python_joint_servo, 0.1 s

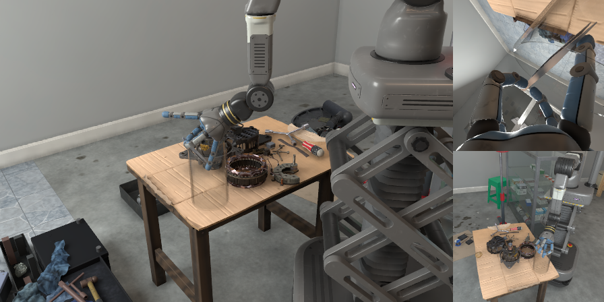R joints 0 79 102 0 -55 -90, 518 5 182, 82 1 -57, -1 100 0, 9, tips 0 -10 111, 88 0 115, 0 12 111, -87 0 116. Torso joints 186. Camera 255 933 640, 15 -88 -45, -99 -15 -3
arm.servo_j([-0.008, 1.372, 1.772, -0.005, -0.969, -1.569])
arm.gripper.move(0.009)
arm.move_thumb(0.000, -0.010, 0.111)
arm.move_index(0.088, 0.000, 0.115)
arm.move_middle(0.000, 0.012, 0.111)
arm.move_ring(-0.087, 0.000, 0.116)
torso.move(0.186)

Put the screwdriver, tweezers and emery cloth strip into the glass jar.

arm.gripper.move(0.018)
arm.move_thumb(0.000, -0.016, 0.111)
arm.move_index(0.094, 0.000, 0.111)
arm.move_middle(0.000, 0.014, 0.111)
arm.move_ring(-0.092, 0.000, 0.112)
